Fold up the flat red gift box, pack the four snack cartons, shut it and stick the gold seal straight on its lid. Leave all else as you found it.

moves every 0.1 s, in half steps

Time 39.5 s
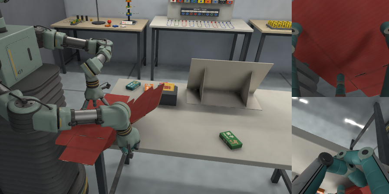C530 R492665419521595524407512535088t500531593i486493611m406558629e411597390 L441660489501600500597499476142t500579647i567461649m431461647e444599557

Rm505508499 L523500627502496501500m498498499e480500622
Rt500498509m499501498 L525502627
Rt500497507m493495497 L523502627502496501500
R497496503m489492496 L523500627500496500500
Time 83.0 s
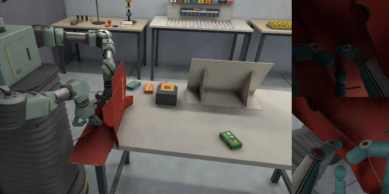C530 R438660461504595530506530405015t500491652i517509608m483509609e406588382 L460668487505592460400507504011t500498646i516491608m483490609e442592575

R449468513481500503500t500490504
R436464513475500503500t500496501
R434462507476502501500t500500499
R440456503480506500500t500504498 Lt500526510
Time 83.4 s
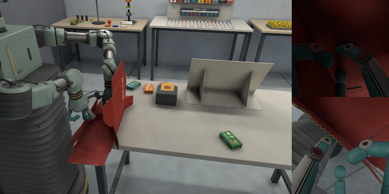C530 R429655463503598519505519402021t500482655i517509608m483509609e409581386 L460669487505592460400507504010t500500645i516491608m483490609e442592575

R455446494488512497500t500511496
R469440487493516495500t500513495
R484452487498514495500t500512495 Lt500525511
Rt500508495
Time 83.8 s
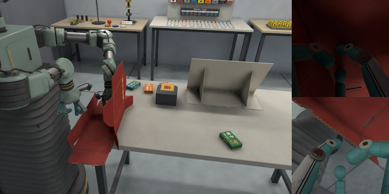C530 R423646461507599513498513401012t500496650i517509608m483509609e408574385 L460669487505592460400507504010t500500645i516491608m483490609e442592575

R497492497
hold
Rt500501500
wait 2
Lt500526510
R503500499
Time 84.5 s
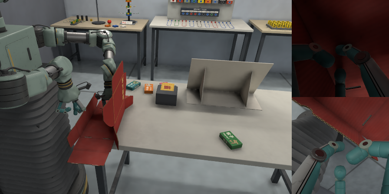C530 R423645460507599513497513401009t500500647i517509608m483509609e408574385 L460668487505592460400507504010t500499645i516491608m483490609e442592575

hold
hold
R500500500
hold
hold
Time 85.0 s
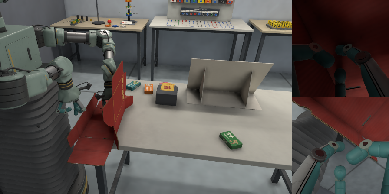C530 R423645460507599513497514401010t500500647i517509608m483509609e408574385 L460669487505592460400507504010t500499645i516491608m483490609e442592575

R497506503496478498500
R494514504494454500500
R492520508492436499500
R492522508492430499500
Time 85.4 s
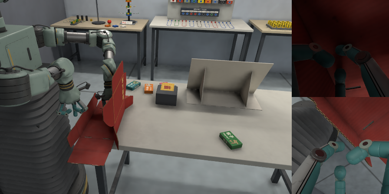C530 R423647461504599511522510403010t500500647i517509608m483509609e409573387 L460669487505592460400507504010t500499645i516491608m483490609e442592575

R494522508492430499500
R500526506492432499500
R517534507491442501500
R534542506494458500500
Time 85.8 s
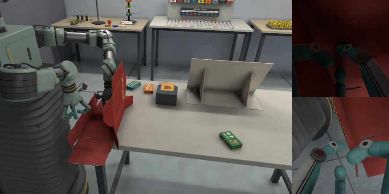C530 R423651462502600508553506415010t500500647i517509608m483509609e412572391 L460669487505592460400507504010t500499645i516491608m483490609e442592575

R551534502504482500500
R561522495515506500500
R556510491523532501500
R548508490523550503500
